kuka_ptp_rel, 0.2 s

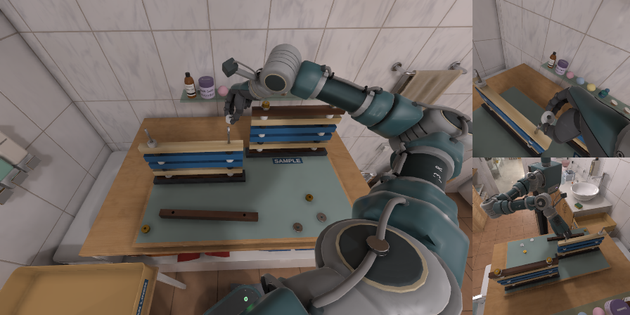R joints 63 80 -50 120 71 -67 63, 513 -274 1176, 10 33 -94, 96 -27 1, 21, tips 14 29 124, 23 66 125, 6 65 125, -10 43 57, -22 42 51. Torso joints 800. Base. Head -32 50. Camera 118 -47 1518, 55 -34 -76, -53 -85 0

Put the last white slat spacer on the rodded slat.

PTP_REL {A1 0.03, A2 -0.42, A3 -0.04, A4 1.91, A5 -1.52, A6 -1.12, A7 1.99}
GRIP(6.8)
